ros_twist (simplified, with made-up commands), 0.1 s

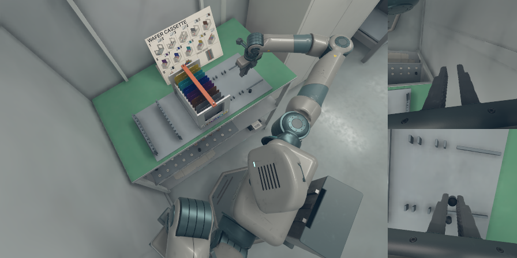R 397 -549 966, 13 -6 -99, -43 -90 0, 17. L 247 285 1304, 24 37 -90, 6 92 39, 20. Base. Camera 147 148 1948, 29 -25 -92, -83 -54 -12

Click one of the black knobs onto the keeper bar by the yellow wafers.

right_twist: {linear: {x: 0.169, y: 0.096, z: 0.135}, angular: {x: 0.00, y: 0.00, z: 0.00}}
right_gripper: {position: 0.000}
left_twist: {linear: {x: 0.004, y: 0.001, z: -0.001}, angular: {x: 0.00, y: 0.00, z: 0.00}}
left_gripper: {position: 0.020}
cmd_vel: {linear: {x: 0.000, y: 0.000}, angular: {z: 0.00}}
